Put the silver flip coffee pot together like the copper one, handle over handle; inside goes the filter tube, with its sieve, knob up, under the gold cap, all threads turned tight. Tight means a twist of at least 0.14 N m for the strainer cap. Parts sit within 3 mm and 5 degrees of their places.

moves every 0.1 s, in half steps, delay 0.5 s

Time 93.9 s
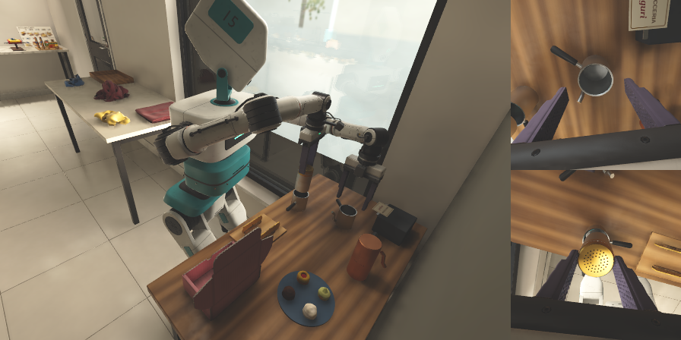C533 R558631457500600500440500420056e508557401 L601651434494600494573500432090e578602505

R500544500 L500518500500500500460
R500556500500500498500 L500504500500500500460
R500562500
R500554498
R500538500
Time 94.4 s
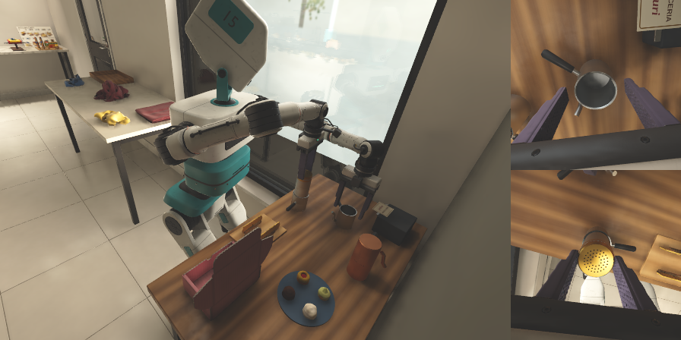C533 R558640457502600501440501420056e510560400 L601664434494600494573500432090e577609506

R498520500
R498506500 L500500500500500500460
R500500500 L500500500500500500490
L500500500500500500490
L500500500500500500490
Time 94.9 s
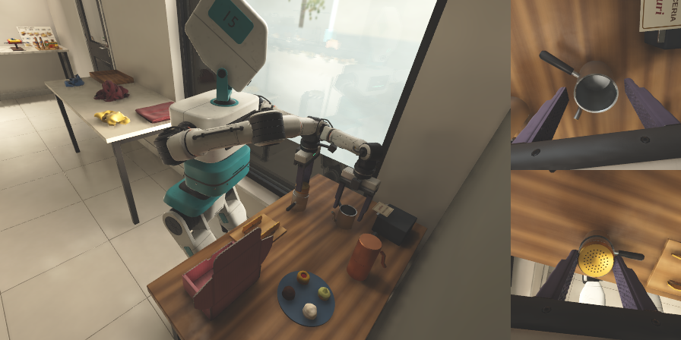C533 R558654457503600501440502420056e512566399 L601665434494600494573500432072e577610506

hold
hold
hold
R500500500500500500524
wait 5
R502486500 L500488498498502501500
R502460500 L500468498495502503500
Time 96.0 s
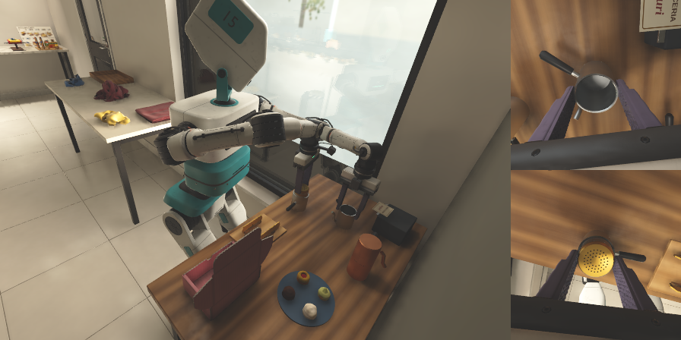C533 R558655457503600501440502420072e512567399 L601665434494600494573500432065e577610506

R507440496505494495510 L499458498490504508500
R519436488515484489500 L493466494482510514500
R526440477520478484500 L492474490475514519500
R525444465521478480500 L490476489473516520500
R517448453519478480500 L490476491473516518500
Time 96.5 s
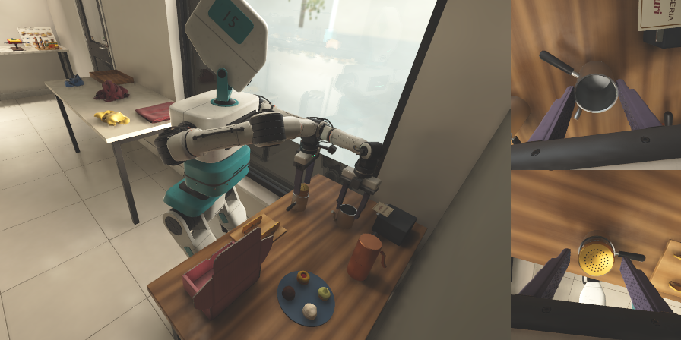C533 R558651457503600501440502420080e512565399 L601662433493599492573500431065e577608506

R515452446520478478500 L488474489471514518500
R513456443518478477500 L488474489471512518500
R510458441516478477500 L486474491469514518500
R506458440516478475500 L484474490469514518500
R505458442516480475500 L484476490469512518500
